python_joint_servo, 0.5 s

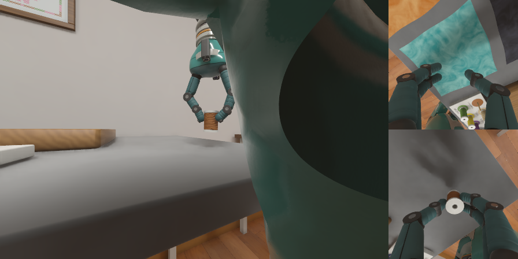R joints 135 107 -66 139 -56 99 37, 331 -274 70, -1 0 -100, -87 -49 1, 23, tips 0 -20 145, 12 20 146, -12 21 146. L joints 129 92 -68 74 -81 113 -36, 549 456 121, 1 -1 -100, 63 -78 1, 43, tips 0 31 145, 12 -30 146, -12 -30 147. Torso joints 241. Base. Head -43 0. Camera 149 -61 39, 74 -68 0, -68 -74 0
right.servo_j([2.362, 1.867, -1.146, 2.433, -0.973, 1.728, 0.654])
right.gripper.move(0.023)
right.move_thumb(0.000, -0.020, 0.145)
right.move_index(0.012, 0.020, 0.146)
right.move_middle(-0.012, 0.021, 0.146)
left.servo_j([2.258, 1.599, -1.180, 1.294, -1.417, 1.967, -0.626])
left.gripper.move(0.043)
left.move_thumb(0.000, 0.031, 0.145)
left.move_index(0.012, -0.030, 0.146)
left.move_middle(-0.012, -0.030, 0.147)
torso.move(0.241)
base.move(0.000, 0.000, 0.000)
head.move(-0.743, -0.001)

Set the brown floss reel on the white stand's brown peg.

right.servo_j([2.539, 1.588, -1.168, 2.284, -0.886, 1.797, 0.854])
right.gripper.move(0.008)
right.move_thumb(0.000, -0.010, 0.142)
right.move_index(0.012, 0.012, 0.144)
right.move_middle(-0.012, 0.011, 0.144)
left.servo_j([2.260, 1.599, -1.180, 1.294, -1.417, 1.969, -0.626])
left.gripper.move(0.044)
